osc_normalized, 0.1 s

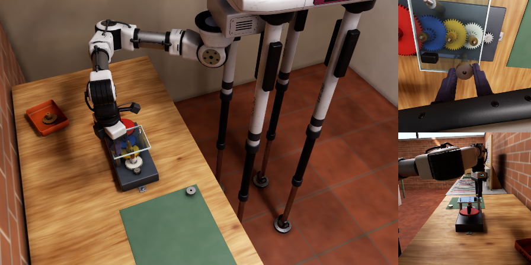R 629 220 984, 1 0 -100, -42 91 0, 29. Base. Camera 592 1016 1850, -20 -66 -73, -96 28 1

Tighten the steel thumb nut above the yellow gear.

[-0.001, -0.002, 0.001, 0.002, 0.006, -0.320, 1.00, 0.000, 0.000, 0.000]
